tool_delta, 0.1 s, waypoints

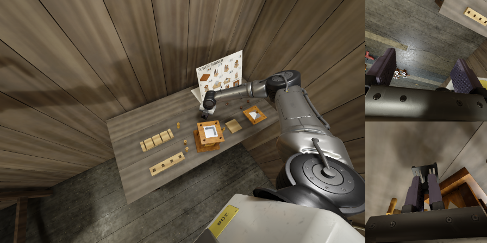R 162 742 441, 0 100 1, 90 0 -44, 12. L -414 179 -162, 0 100 0, 76 0 64, 94. Base. Head -40 63. Camera 1646, 0 89 46, 100 0 0

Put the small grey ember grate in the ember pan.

R500502451500499487488 L500500500 B500500500 E505500
